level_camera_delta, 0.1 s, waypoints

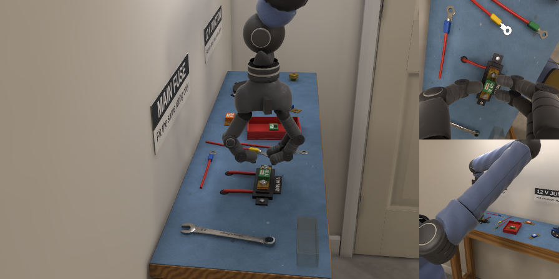R 92 500 918, 0 100 -1, 99 0 10, 22, tips 0 -23 159, 15 21 160, -15 22 160. Camera 550, -1 44 90, 100 3 0

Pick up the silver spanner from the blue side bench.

R467498415501442501501t500500500i500500500m500500500
